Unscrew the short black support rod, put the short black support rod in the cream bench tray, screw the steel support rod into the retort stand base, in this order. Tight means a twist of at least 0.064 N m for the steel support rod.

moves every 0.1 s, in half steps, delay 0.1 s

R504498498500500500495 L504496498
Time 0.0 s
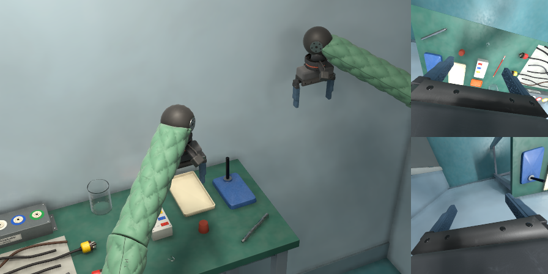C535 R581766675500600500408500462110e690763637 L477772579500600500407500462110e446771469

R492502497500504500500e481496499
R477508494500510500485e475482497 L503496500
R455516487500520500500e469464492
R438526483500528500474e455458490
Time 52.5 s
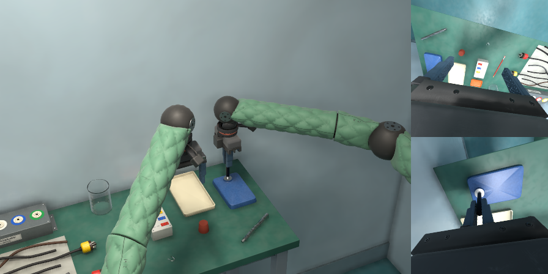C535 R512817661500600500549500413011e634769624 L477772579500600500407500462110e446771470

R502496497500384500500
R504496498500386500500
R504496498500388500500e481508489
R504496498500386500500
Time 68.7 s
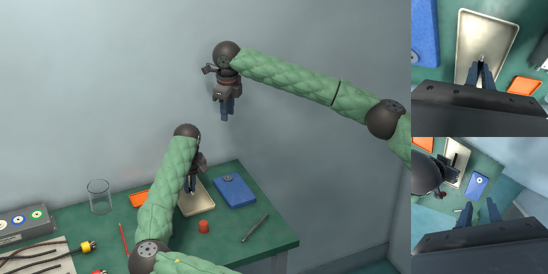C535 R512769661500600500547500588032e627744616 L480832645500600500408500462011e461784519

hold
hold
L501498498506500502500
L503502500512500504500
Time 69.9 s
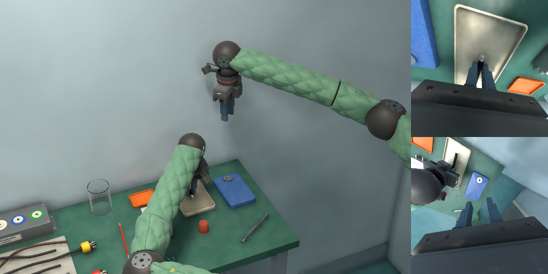C535 R512769661500600500547500588032e627745616 L480834645494599515408500462011e458786512

L504496498
L504500498
L504504498
L501508498
L501508498
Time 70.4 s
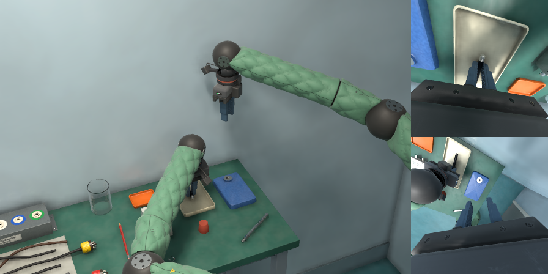C535 R512769661500600500547500588032e627745616 L480835645494599515408500462011e458787512

L503508500
R505496496 L503496500
hold
hold
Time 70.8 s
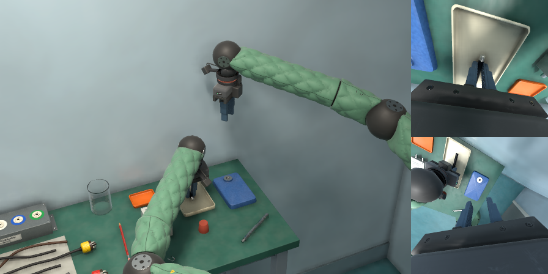C535 R512769661500600500547500588032e627745616 L480836645494599515408500462011e458788512

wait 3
L504496498500500500510
L503496500500500500508
R504498498 L503496500
hold
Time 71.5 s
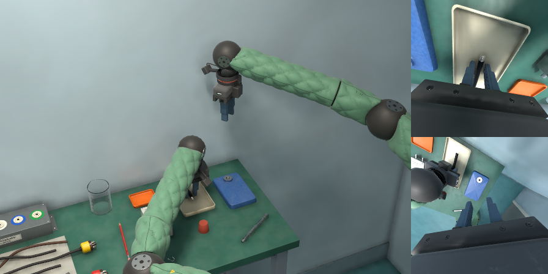C535 R512769661500600500547500588032e627745616 L480837645494599515408500462021e458788512

hold
L503482500
L504462498502500501505
L503436495500502500500
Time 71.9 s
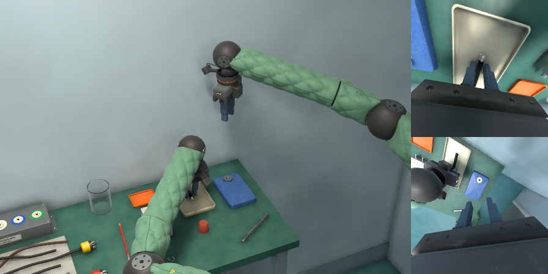C535 R512769661500600500547500588032e627745616 L480836645494599515408500462019e458787512

L504412491500506500507
L510416483497516500500
L518442468494528501500e498478496
L521474461492536501500
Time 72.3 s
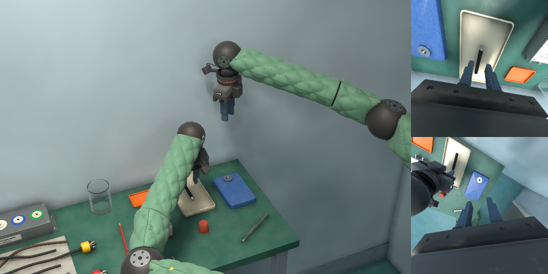C535 R512769661500600500547500588032e628745616 L480821643495599515406500467026e457782511

L520486458494538501503
L526496457494540501500
L531498453493538500500
L544496453492538501500
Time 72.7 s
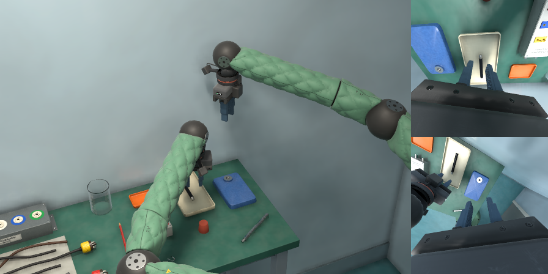C535 R512769661500600500547500588032e627745616 L484818635497599512400498493029e455780506

L558496450492538501503
L577496447494538501500e497504493
L591496445493536500500e500504500
R504496498 L598496445493536500500e503506507
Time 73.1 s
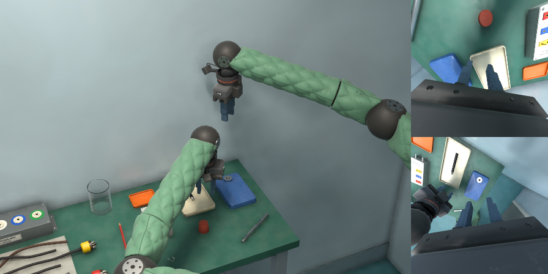C535 R512769661500600500547500588032e627745616 L496818624499600508402497521032e453780502

L603498446493534500503e503506510
L603498446494532501500
L603498446494532501500
L594514451493530500500
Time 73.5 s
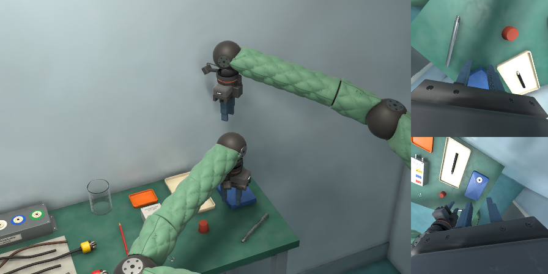C535 R512769661500600500547500588032e627744616 L516818613500600504410498544035e454780503

L575538460496524499500
L550552474496516499500
L524546487e503520507
L510530497e500512503
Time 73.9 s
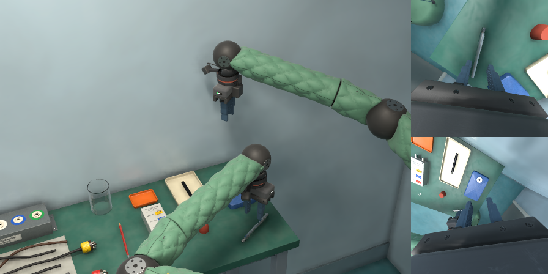C535 R512769661500600500547500588032e627744616 L531825605500600501420499559035e455784505

Le502512504
L503498500
hold
L501496498500500500495
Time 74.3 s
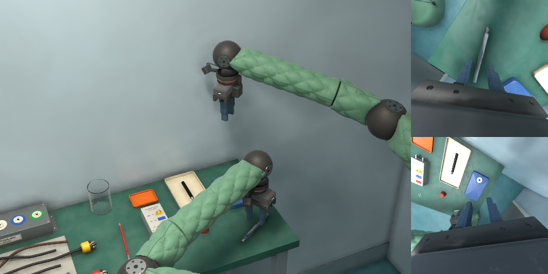C535 R512769661500600500547500588032e627745616 L532829604500600500420500560035e455785506

L501508498
L501528498500498500489
L501538498
L503538500
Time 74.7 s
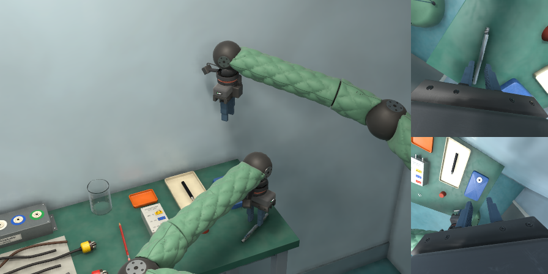C535 R512769661500600500547500588032e627745616 L531832604500600500420500559024e455786505

L503524500
L504508498502500501500
hold
L504496498500500500476
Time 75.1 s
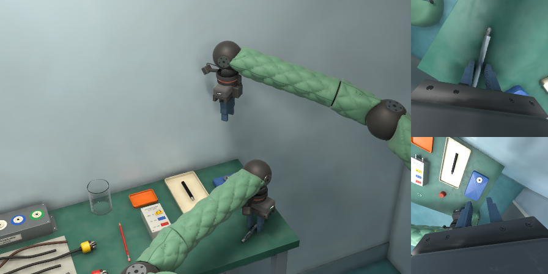C535 R512769661500600500547500588032e627745616 L531838604500600500419500559024e455789505

hold
hold
L501498498
hold
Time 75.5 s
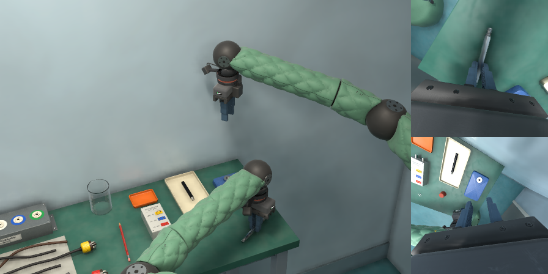C535 R512769661500600500547500588032e627745616 L532838604500600500419500559011e455789505

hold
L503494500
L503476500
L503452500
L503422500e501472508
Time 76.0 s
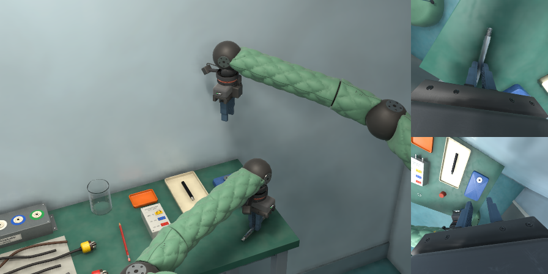C535 R512769661500600500547500588032e627745616 L531835604500600500419500559011e455788505

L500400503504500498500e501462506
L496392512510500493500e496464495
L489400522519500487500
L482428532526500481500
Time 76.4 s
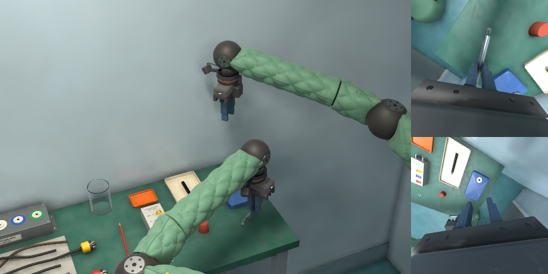C535 R512769661500600500547500588032e627744616 L531816606504600505419500559011e454780504

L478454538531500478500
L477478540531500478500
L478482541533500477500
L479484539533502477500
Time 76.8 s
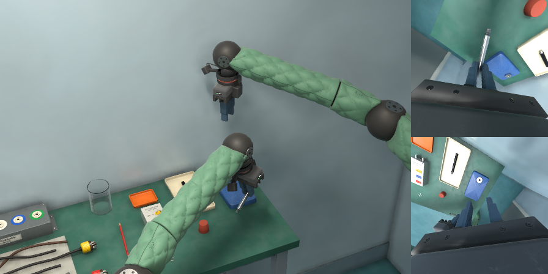C535 R512769661500600500547500588032e627745615 L526808614519595525419500559011e451782497

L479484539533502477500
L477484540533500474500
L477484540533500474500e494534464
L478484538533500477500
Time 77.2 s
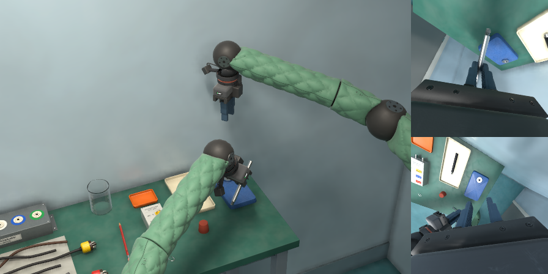C535 R512769661500600500547500588032e627745615 L521805622535582545420501560011e449788488

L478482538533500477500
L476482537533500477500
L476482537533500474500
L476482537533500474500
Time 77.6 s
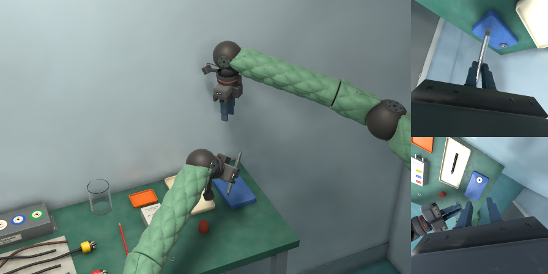C535 R512769661500600500547500588032e627745616 L515801631547563562420500560011e448794481

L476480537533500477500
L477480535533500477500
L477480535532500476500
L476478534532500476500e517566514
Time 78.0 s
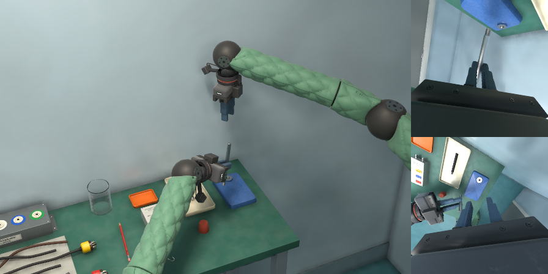C535 R512769661500600500547500588032e627745616 L510798638556538573421500561011e449803478

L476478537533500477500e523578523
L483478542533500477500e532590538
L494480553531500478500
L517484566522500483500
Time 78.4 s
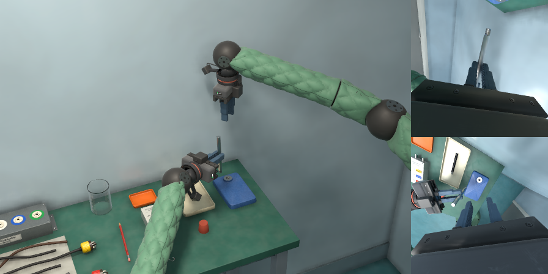C535 R512769661500600500547500588032e627745616 L505794647561511579421500561011e453817481

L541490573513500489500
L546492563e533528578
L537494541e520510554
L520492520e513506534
